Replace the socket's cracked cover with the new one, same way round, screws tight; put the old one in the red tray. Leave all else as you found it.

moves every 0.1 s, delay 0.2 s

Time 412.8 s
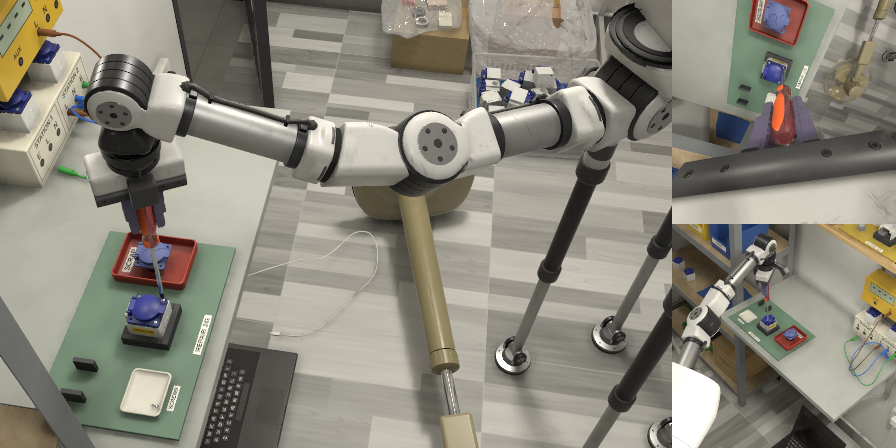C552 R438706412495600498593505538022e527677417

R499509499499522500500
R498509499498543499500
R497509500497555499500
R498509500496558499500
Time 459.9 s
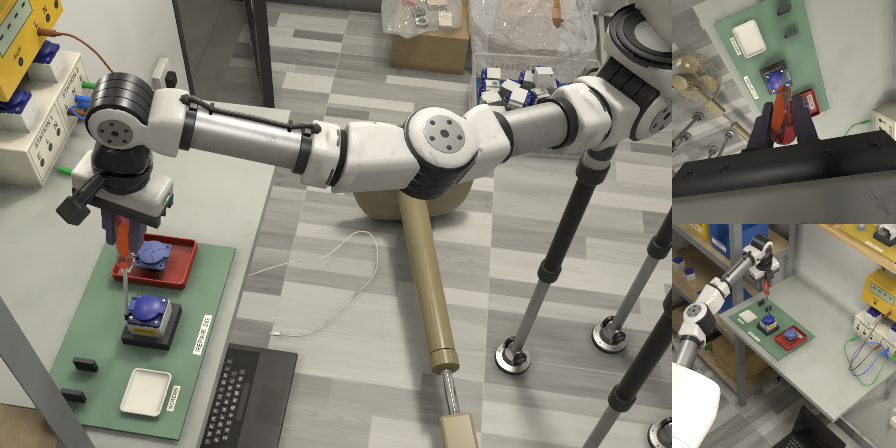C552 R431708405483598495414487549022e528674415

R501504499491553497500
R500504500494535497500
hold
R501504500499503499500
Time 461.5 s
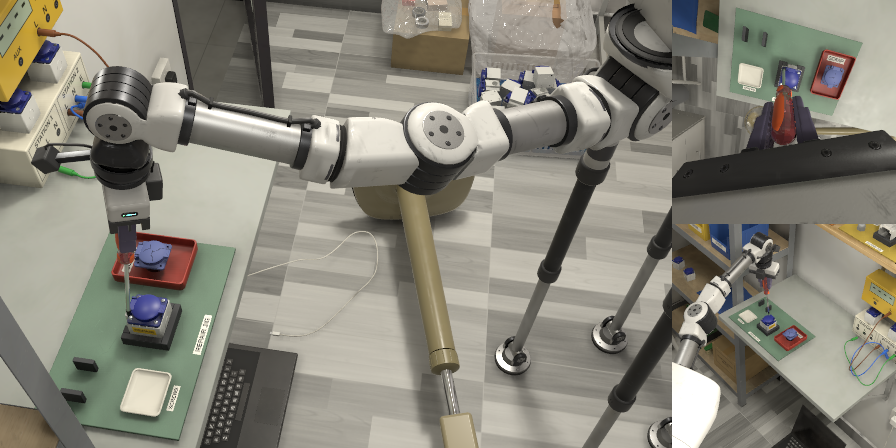C552 R432706406484599495464499593022e528673416

R499500500510444502500
R499500501510444502500
R500500501509444502500e499499500
R500500500509444502500
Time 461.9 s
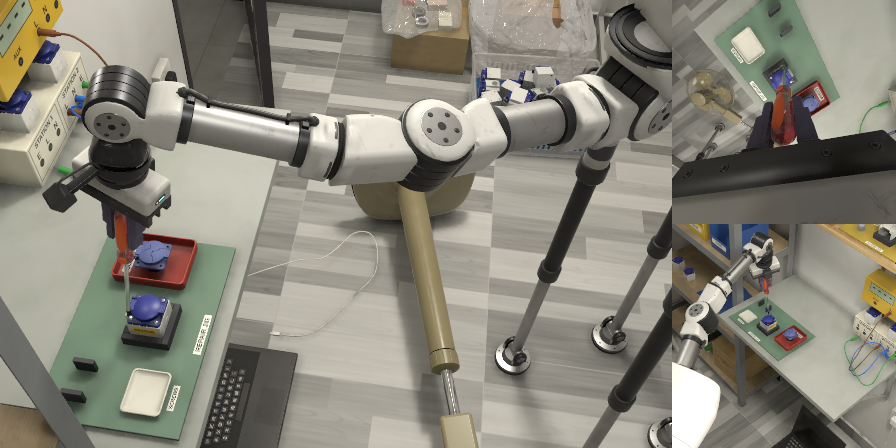C552 R432705406484599495406487531022e528673417

R500499499510444502500
R499500500510444502500
R499500500510444502500
R500500500510444502500e499498500
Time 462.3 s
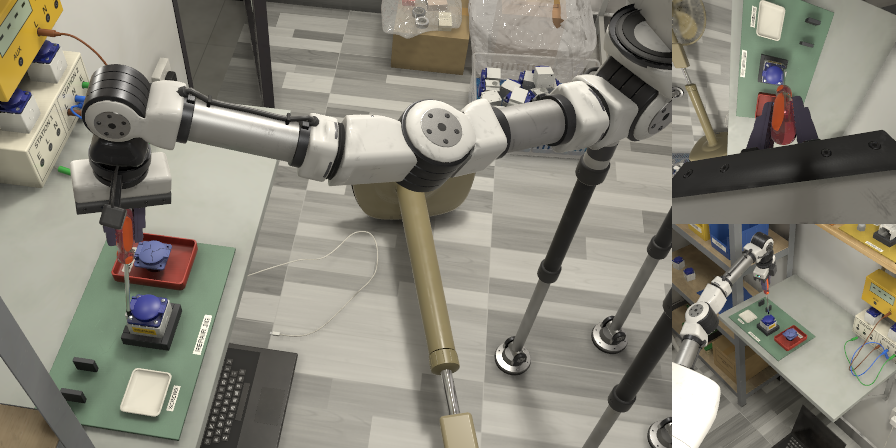C552 R432705406484599495409484461022e528673417

R500499498510443502500
R500499498510443501500
R500500500510444501500
R500500500509444502500
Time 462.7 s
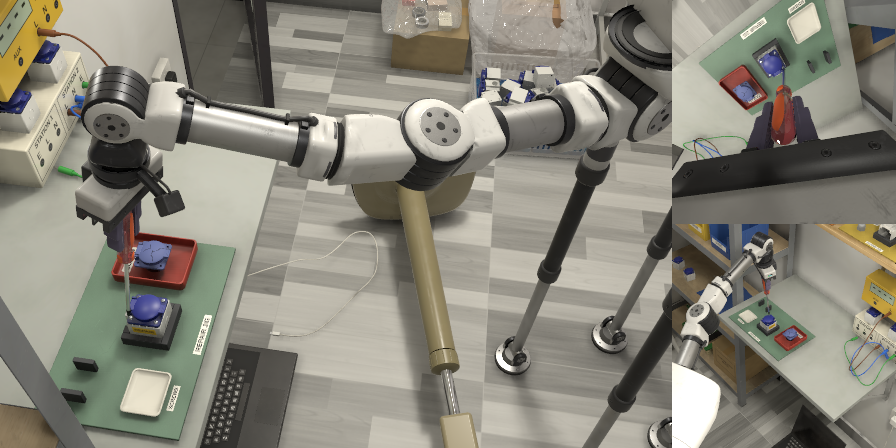C552 R431705405484599495476492403022e527673418

R501500499509444502500
R501500499510444502500e502500496
R501500499510444502500
R501499499510443502500
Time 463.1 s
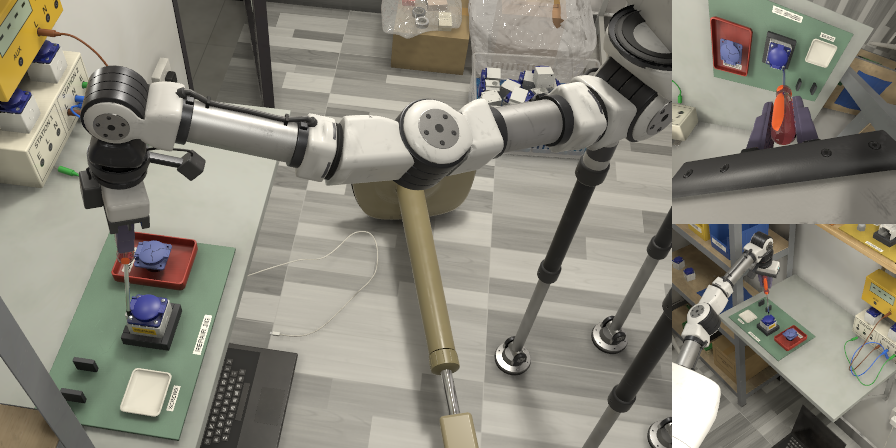C552 R432705405484599495544502410022e527674418

R501500499510443502500
R501500500510444502500
R501500500510444502500
R501500500509447502500e501501497
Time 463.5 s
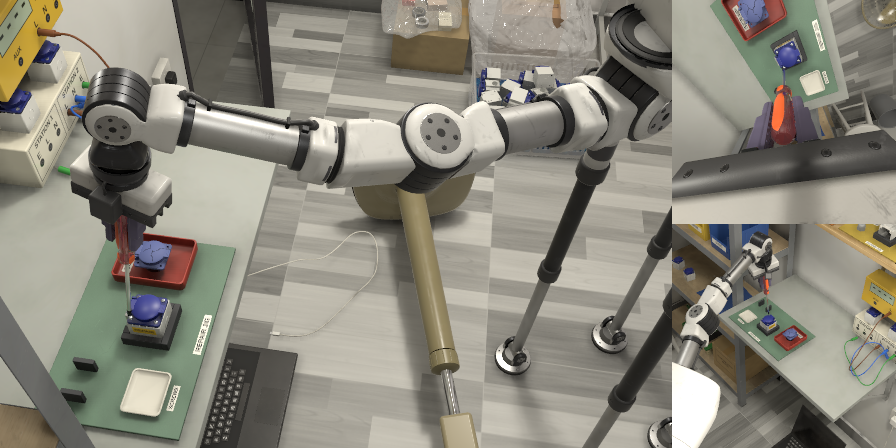C552 R432705405484599495597515480022e527675417

R501500500506466501500
hold
R500500500500498500500
hold
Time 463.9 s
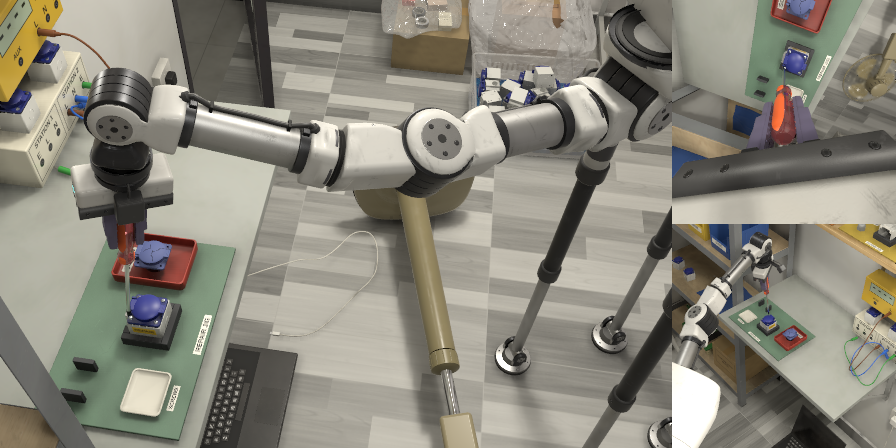C552 R432706405484599495590517540022e528675416

R500500501
hold
hold
R501499501
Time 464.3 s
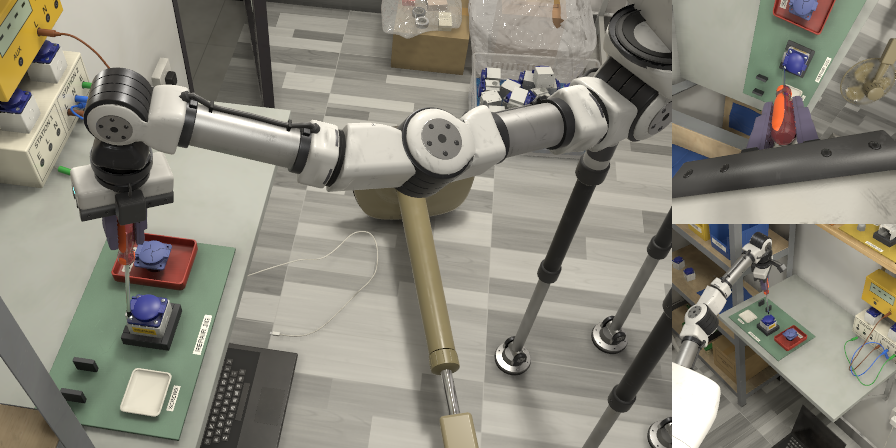C552 R432706405484599495590517540022e528675416

hold
R501501501
R500502500501499500500
R500504500
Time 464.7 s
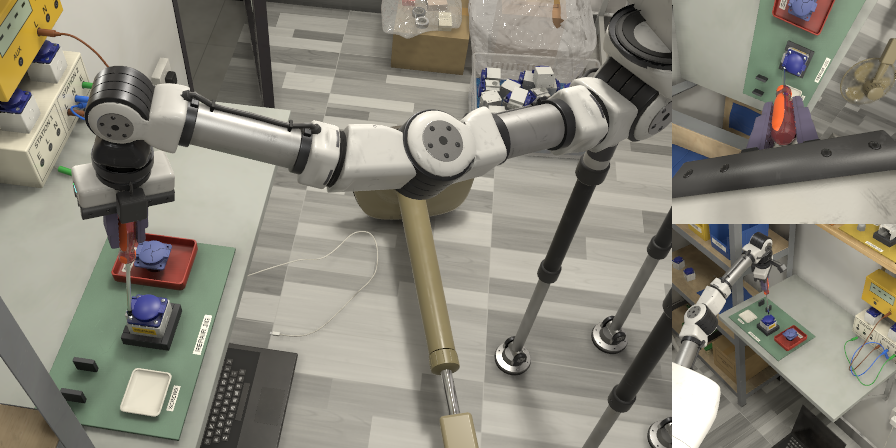C552 R433706405484599495590517540022e528676415

R499505500500500500500
R499507500
R499507500500504499500
R498508499497522499500
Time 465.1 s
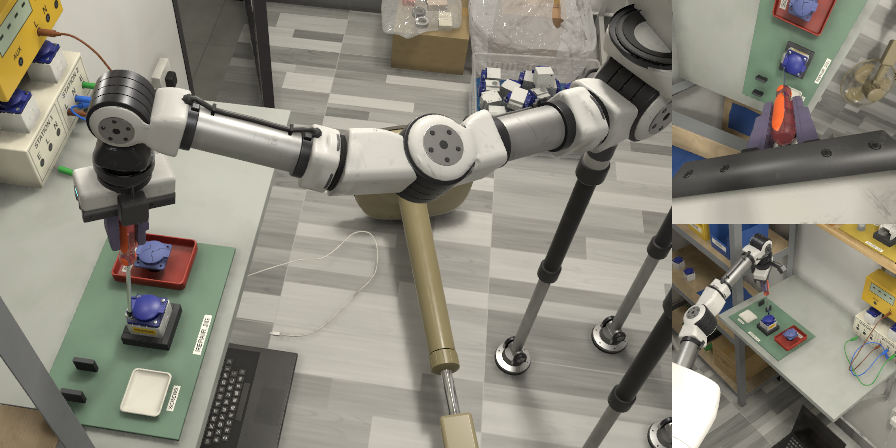C552 R432707405484599495590517540022e528676415

R498508500493542498500
R498508500491554497500
R498508500490558497500e499499501
R498508500490558497500e500498500
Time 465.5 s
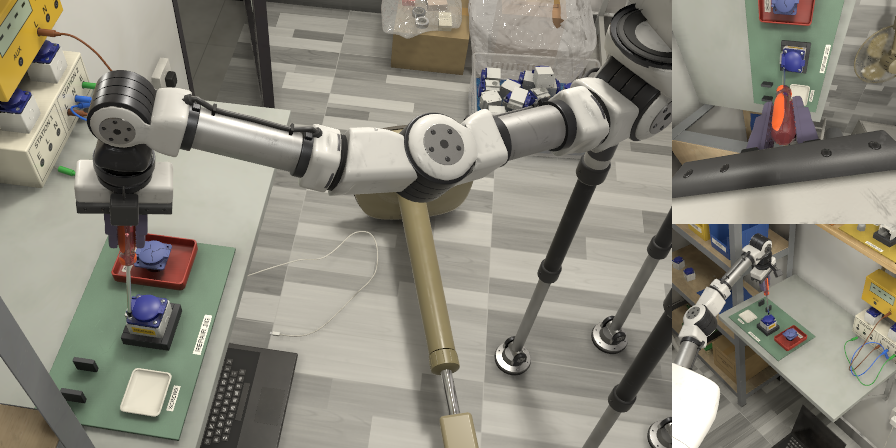C552 R432707405483598495598516493022e528677415

R498508500490558497500e501499500
R498508501490557497500
R499508501490557497500
R499508500490558497500
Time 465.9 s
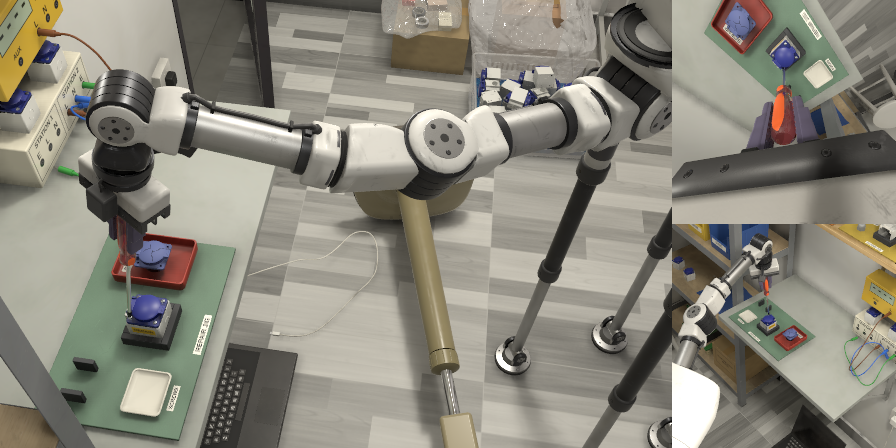C552 R432707405483598495570508429022e528675415

R499508500491558497500
R499508500491558497500
R499508500490558497500e500500500
R500508500490558497500e499499499
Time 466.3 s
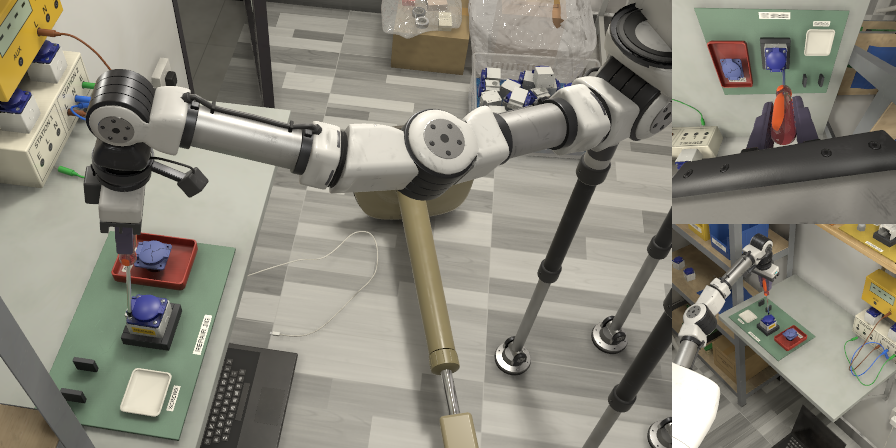C552 R432707406483598495498495400022e528675415

R500508500490557497500
R499508500490557497500
R499508499490558496500
R499508499490558497500
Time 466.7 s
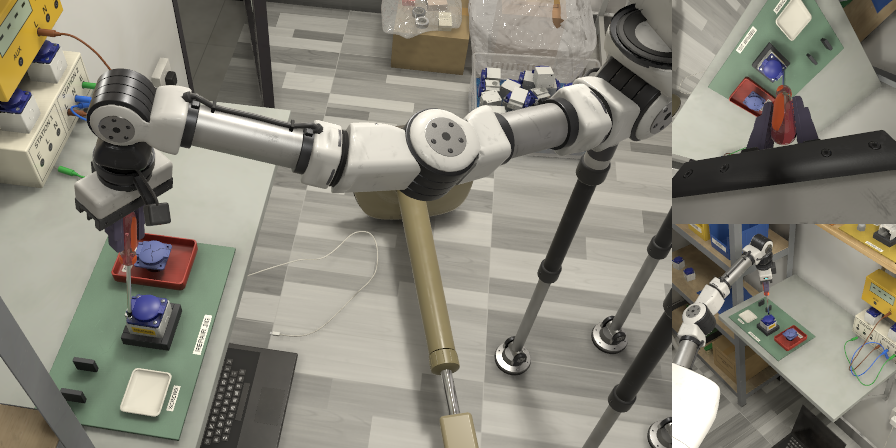C552 R432707406483598495427484434022e529675415

R500508499490557497500e502500497
R499508499490557497500e503499498
R499508499490558497500
R499508499489558497500
